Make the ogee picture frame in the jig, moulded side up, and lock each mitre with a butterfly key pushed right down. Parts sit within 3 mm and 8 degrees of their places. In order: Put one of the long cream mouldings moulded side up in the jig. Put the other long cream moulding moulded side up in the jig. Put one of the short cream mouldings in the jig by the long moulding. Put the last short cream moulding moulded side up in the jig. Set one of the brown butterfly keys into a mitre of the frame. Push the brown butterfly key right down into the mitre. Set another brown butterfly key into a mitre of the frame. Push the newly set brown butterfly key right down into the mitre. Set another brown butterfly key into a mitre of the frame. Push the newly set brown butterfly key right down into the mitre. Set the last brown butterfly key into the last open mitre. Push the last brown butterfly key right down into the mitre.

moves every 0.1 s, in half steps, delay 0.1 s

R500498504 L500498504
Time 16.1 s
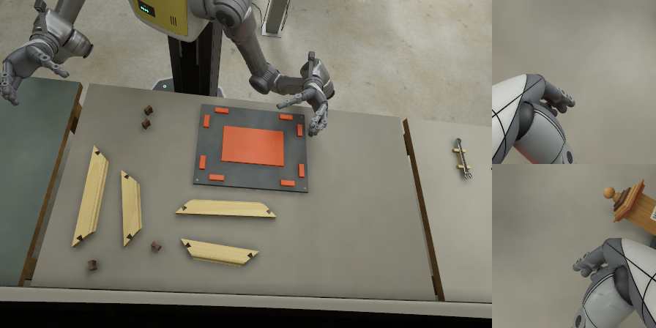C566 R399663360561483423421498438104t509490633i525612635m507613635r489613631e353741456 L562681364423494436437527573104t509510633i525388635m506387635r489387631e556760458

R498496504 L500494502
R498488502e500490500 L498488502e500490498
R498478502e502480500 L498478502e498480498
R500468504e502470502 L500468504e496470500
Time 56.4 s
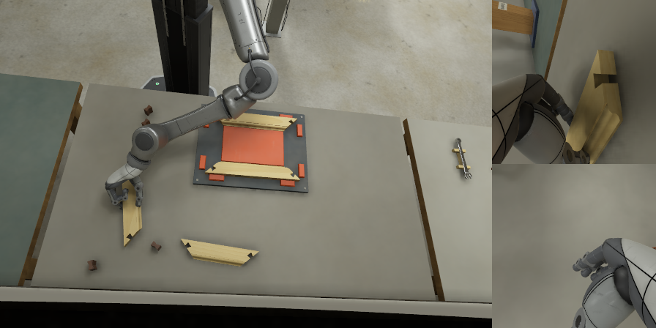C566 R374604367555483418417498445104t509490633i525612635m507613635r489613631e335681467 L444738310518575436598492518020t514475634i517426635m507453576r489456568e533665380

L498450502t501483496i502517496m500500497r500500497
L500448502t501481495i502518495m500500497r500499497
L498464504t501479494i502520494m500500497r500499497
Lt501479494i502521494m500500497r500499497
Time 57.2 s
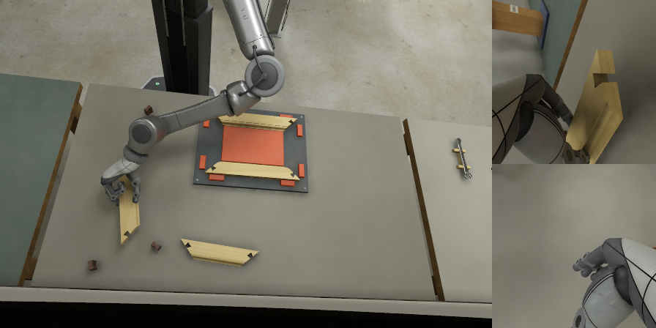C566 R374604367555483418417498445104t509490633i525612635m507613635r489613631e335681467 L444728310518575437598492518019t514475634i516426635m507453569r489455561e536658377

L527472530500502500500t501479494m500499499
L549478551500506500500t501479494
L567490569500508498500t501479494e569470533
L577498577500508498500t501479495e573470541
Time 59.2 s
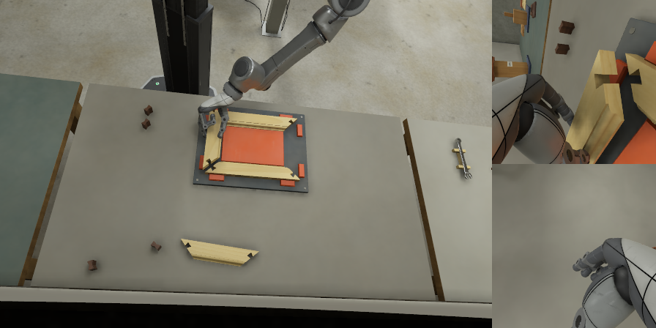C566 R374604367555483418417498445104t509490633i525612635m507613635r489613631e335681467 L504727369506575434599488496020t514474634i517426635m507451568r489453560e586633430

Lt500479494
Lt500479494
L500498504t500479494
Lt500479494
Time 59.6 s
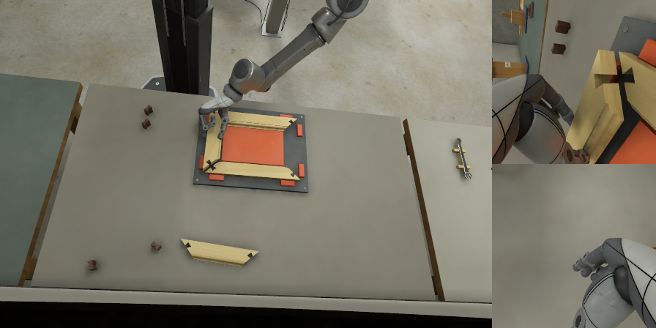C566 R374604367555483418417498445104t509490633i525612635m507613635r489613631e335681467 L504728369506575434599488495020t514474634i517426635m507451568r489453560e586634431

L500502502500496502500t500479494
L498506502498494504500t500479494
L498510502t500479494
L500512504t500479494
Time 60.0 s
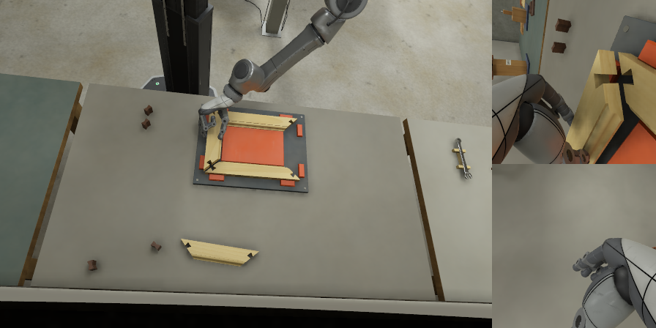C566 R374604367555483418417498445104t509490633i525612635m507613635r489613631e335681467 L504729369506575434599489498020t514474634i517426635m507451568r489453560e586636433

L504510502t500479494
L506508502t500479494
L504508502t500479494
L500510502t500479494
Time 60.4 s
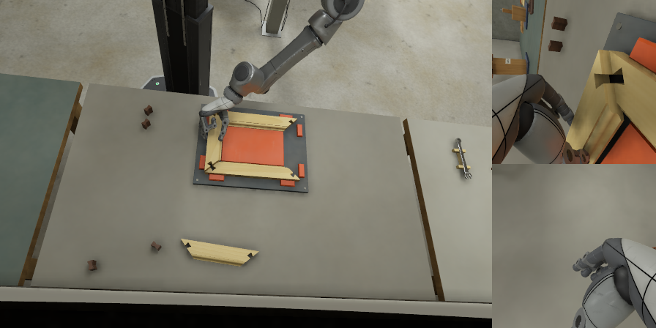C566 R374604367555483418417498445104t509490633i525612635m507613635r489613631e335681467 L505732369506575434599490498020t515474634i517426635m507451568r489453560e586640435

L498514504t500479494
L498514504t500479494
L500508502t500479494
Lt500479494
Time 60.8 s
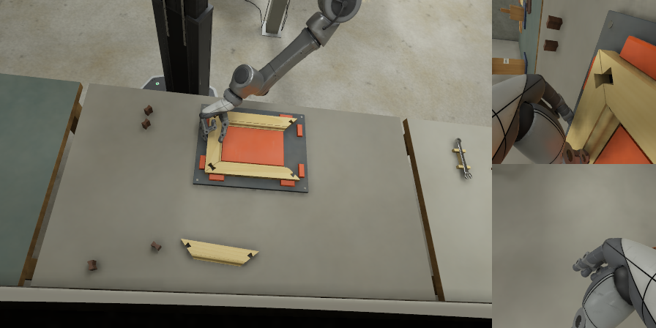C566 R374604367555483418417498445104t509490633i525612635m507613635r489613631e335681467 L505735369506574434599490498020t514474634i517426635m507451568r489453560e585643437

Lt501479494i502520494
Lt501479494
Lt500484496i501515496
Lt500495499i501505499
Lt500501500i501500500
Li501499500
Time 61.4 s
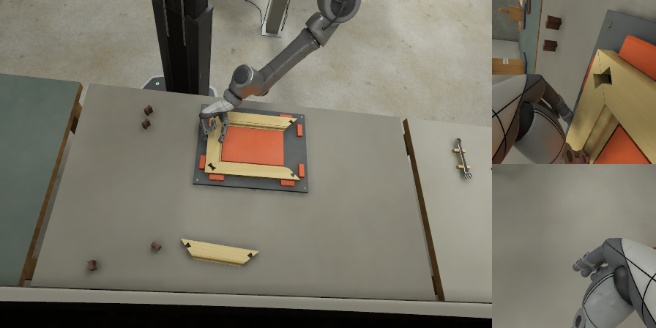C566 R374604367555483418417498445104t509490633i525612635m507613635r489613631e335681467 L505735369506574434599490498022t514476634i517425635m507451568r489453560e585643437

Lt500501500
Li500499500
Lt500502500i500498500
Lt499504500i500496500
Li500496500
Lt500502500m500500501r500501501
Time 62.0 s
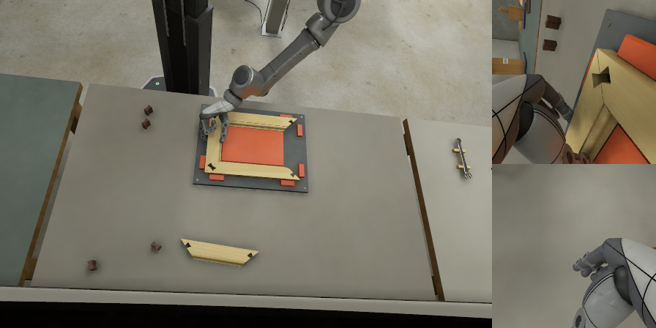C566 R374604367555483418417498445104t509490633i525612635m507613635r489613631e335681467 L505736369506575434599490498026t514479634i517422635m507451568r489453560e585643437

Li500499500m500501504r500501503
Lt500499500r500501503
L500494504
L500472504
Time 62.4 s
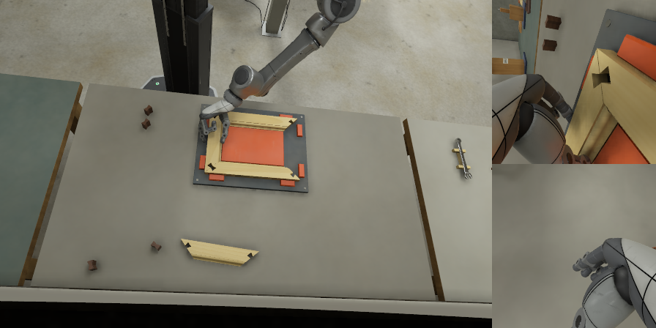C566 R374604367555483418417498445104t509490633i525612635m507613635r489613631e335681467 L505736369506575434599490498029t513481634i517419635m507452571r489454563e585644437

L500448498500498502500t500501500i500499500m500500503r500501503
L501440470502486504500t500501500i499499500m500501506r500502505
L501450444504472504500m500500506r500501505
L501470424504466506500i499499500m500500505r500501505
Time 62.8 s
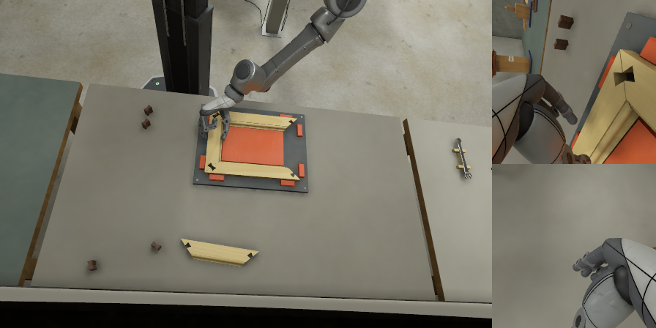C566 R374604367555483418417498445104t509490633i525612635m507613635r489613631e335681467 L505727367508575435600491502029t513481634i517419635m507453574r489455566e586636433

L503488416504462508500m500500503
L505494416502462508500
L505496416502462508500m500500501r500500501
L505496416502460508500e475524454
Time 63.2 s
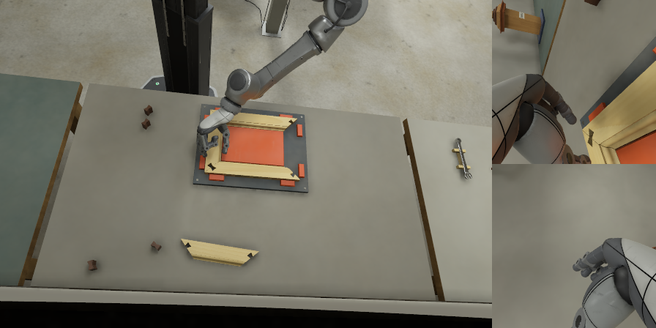C566 R374604367554483418417498445104t509490633i525612635m507613635r489613631e335681467 L506724349520578441596496528029t513481634i516418635m507453579r489456570e583634421

L503496416500460508500e473526454
L503496416500462510500
L503498414500462510500
L505496414498460510500
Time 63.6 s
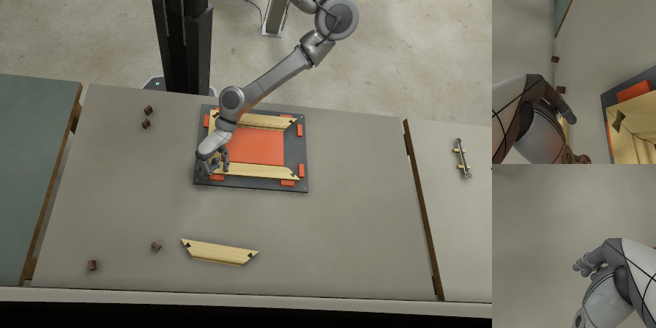C566 R374604367554483418417498445104t509490633i525612635m507613635r489613631e335681467 L508724331531581449585501553029t513481634i516418635m507453580r489456571e577639412

L503496416498460508500
L503498416496462508500
L503498414496462508500
L505496414496460508500
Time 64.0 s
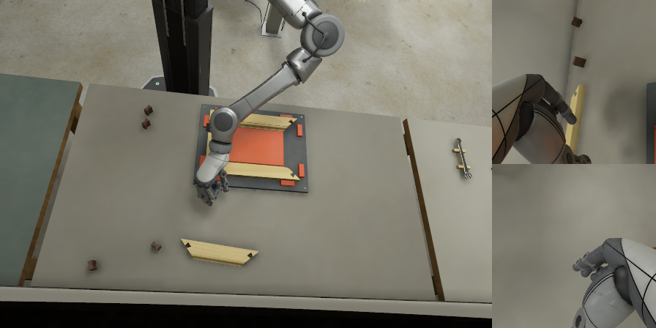C566 R374604367554483418417498445104t509490633i525612635m507613635r489613631e335681467 L510724313538583459566507575029t513481634i516418635m507453580r489456571e570648404

L503496414494460508500
L503496414494462508500e433546453
L505496414494462506500e427540451
L505498418492462506500e423540453
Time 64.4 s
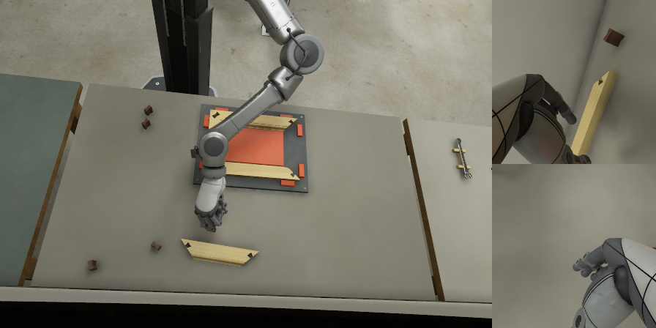C566 R374604367554483418417498445104t509490633i525612635m507613635r489613631e335681467 L511724295543584469542512590029t513481634i516418635m507453580r489456571e558658395

L503502424492466506500
L501514440494472504500
L501524458494480502500
L500530480496490500500
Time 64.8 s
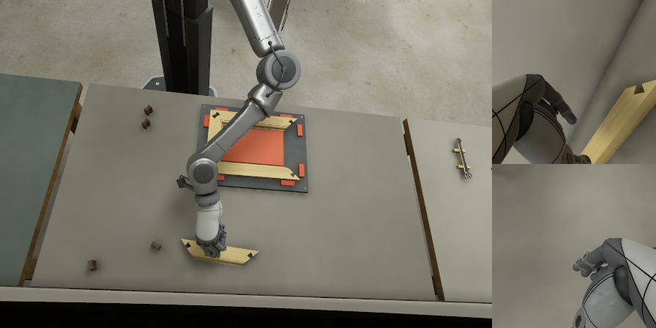C566 R374604367554483418417498445104t509490633i525612635m507613635r489613631e335681467 L513725279546585477518517597029t513481634i516418635m507453580r489456571e543665387

L500526496
L498516504498500500500
hold
hold
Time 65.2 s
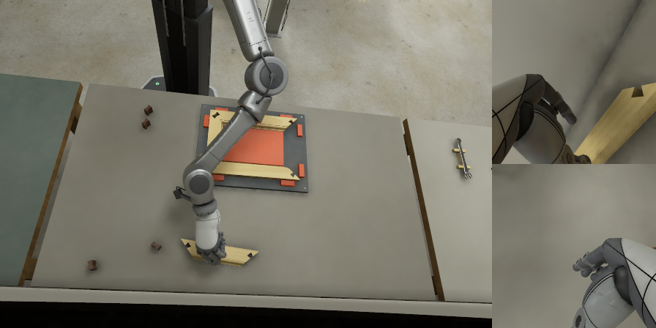C566 R374604367555483418417498445104t509490633i525612635m507613635r489613631e335681467 L513730276547585478513518597029t513481634i516418635m507453580r489456571e537668385

hold
L500514502
L500530504
L500534504
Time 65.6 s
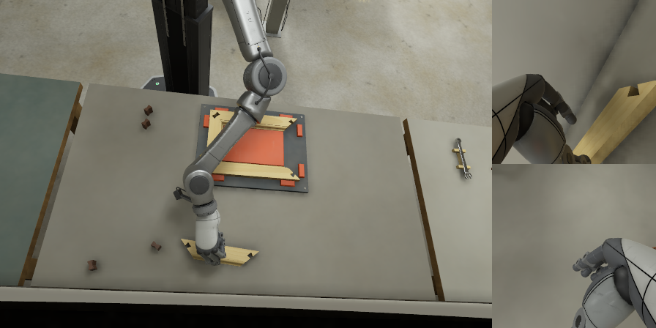C566 R374604367555483418417498445104t509490633i525612635m507613635r489613631e335681467 L513733276547585477513519597029t513481634i516418635m507453580r489456571e537669386

L500528504
L498514502
L498504504
hold
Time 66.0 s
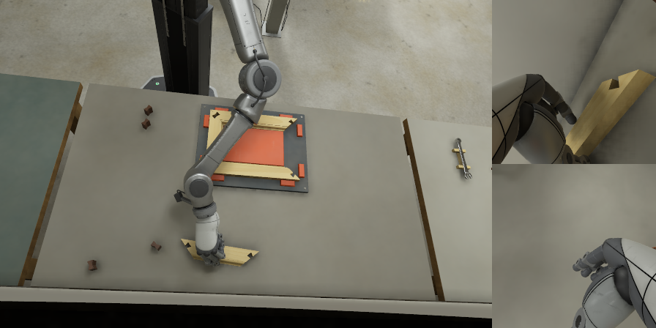C566 R374604367555483418417498445104t509490633i525612635m507613635r489613631e335681467 L513738276547585477513519597030t513481634i516418635m507453580r489456571e534672386

Lt500499500i500502500
Lt501496500i500505500
hold
Li500505500
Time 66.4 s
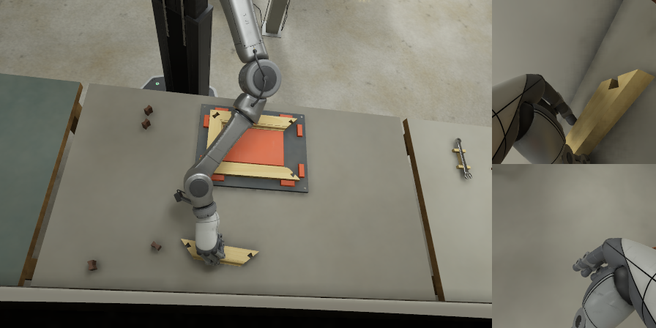C566 R374604367555483418417498445104t509490633i525612635m507613635r489613631e335681467 L513738276547585477513519597026t514479634i516421635m507453580r489456571e534672386

Lt501497500i500505500
Li500505500
Lt500501500i500501500
Lt500493499i501508498m500500499r500500499
Lt501484497i502516496m500500497r500500497
Lt502478495i503521494m500500496
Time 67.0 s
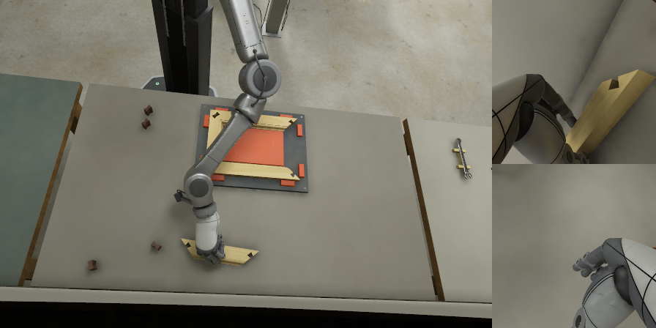C566 R374604367555483418417498445104t509490633i525612635m507613635r489613631e335681467 L513738276547585477513519597023t514478634i516424636m507453580r489456571e534672386

L500494502t502479495r500500497
L500480502t501485497i502514497m500500497r500500497
L498462502t500491498i501508498m500500497r500500497
L498448502t500491498m500500497r500500497
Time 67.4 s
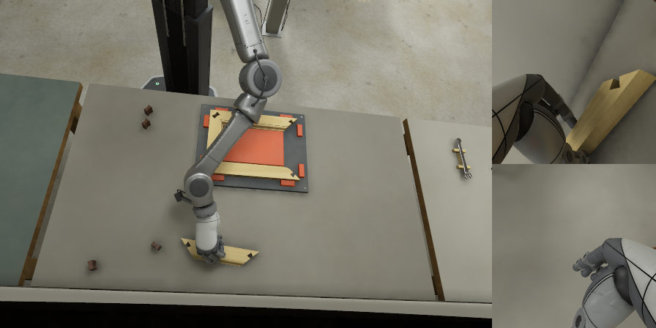C566 R374604367555483418417498445104t509490633i525612635m507613635r489613631e335681467 L513737276547585477513519597020t514476634i517426635m507453575r489456567e534672386

L498446504t501491498m500500497r500499497e516474490
L500464504t501488498i501511498m500500497r500499497
Lt501486497i501513497m500500497r500499497
L498496502t501484497i502515496m500500497
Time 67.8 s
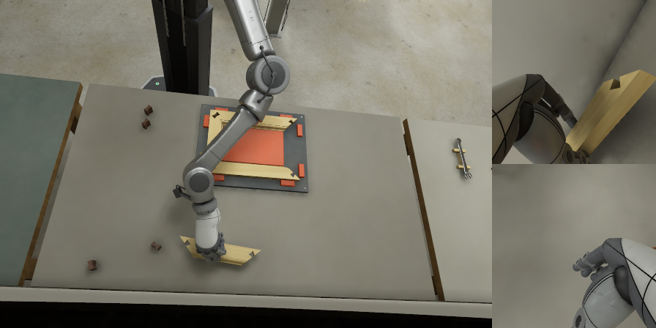C566 R374604367555483418417498445104t509490633i525612635m507613635r489613631e335681467 L513728276547585477513519597020t514476634i517426635m507453572r489455563e539667385

L498496502t501482496i502518495m500499498r500499498
L500494506t502479495i503521494m500499498
L510482518500506500500t502479495r500499499
L521470534500514500500t502478495i503521494
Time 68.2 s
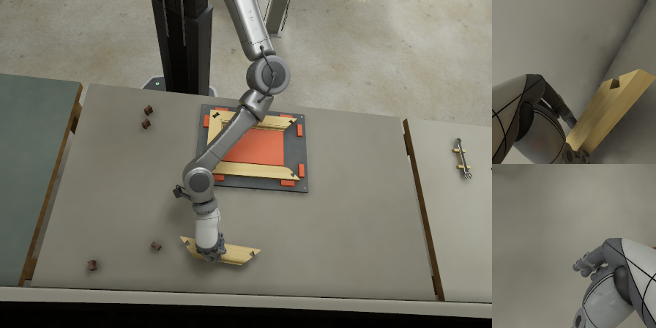C566 R374604367555483418417498445104t509490633i525612635m507613635r489613631e335681467 L513728276547585477513519597020t514475634i516426635m507452568r489454561e539667385

L541476557500524500500t502478495
L553488577498532500500t502478495
L559496587498538500500t501478494e603448572
L561498587500540502500t501478494
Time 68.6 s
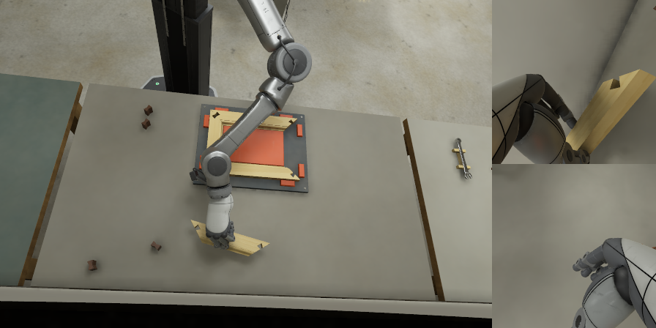C566 R374604367555483418417498445104t509490633i525612635m507613635r489613631e335681467 L520724286543585470528519594020t514475634i516426635m507452568r489454560e555661395

L561498587500538502500t501478494
L559498587500538500500t501478494
L559500587500538500500t501478494
L561500587500540502500t501478494
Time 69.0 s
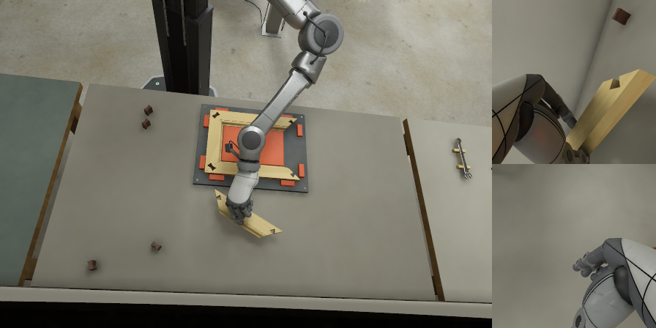C566 R374604367555483418417498445104t509490633i525612635m507613635r489613631e335681467 L532724303533585458553520582020t514475634i516426635m507452568r489454560e574650412

L563500587500540502500t501478494
L563500587500538500500t501478494
L563500587500538500500t501478494
L565500587500538500500t501478494
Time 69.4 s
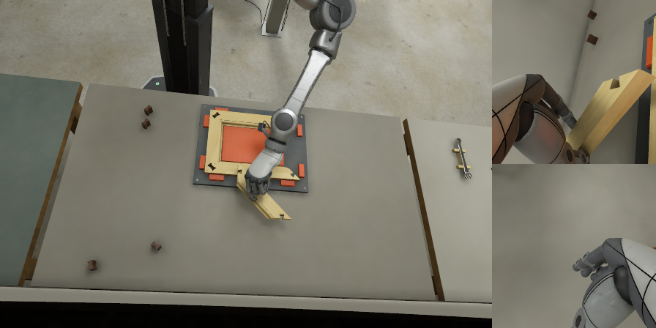C566 R374604367555483418417498445104t509490633i525612635m507613635r489613631e335681467 L543724321519585451574520564020t514475634i516426635m507452568r489454560e582648433

L565498585500538502500t501478494
L563498585500538502500t501478494
L563500585500538502500t501478494
L563500585500538500500t501478494
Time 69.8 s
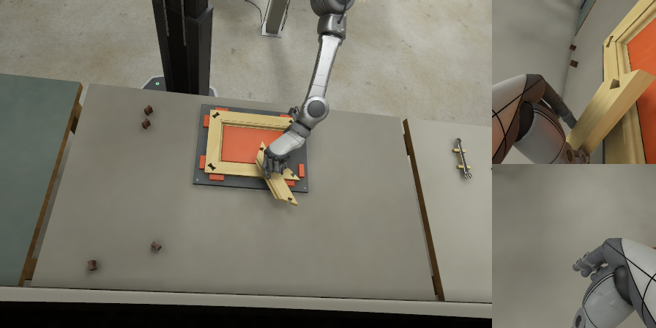C566 R374604367555483418417498445104t509490633i525612635m507613635r489613631e335681467 L556724338505585447589521541020t514475634i516426635m507452568r489454560e585649450

L561500583500538500500t501478494
L559500581502536500500t501478494
L555500573502532502500t501478494
L547502563502528502500t501478494
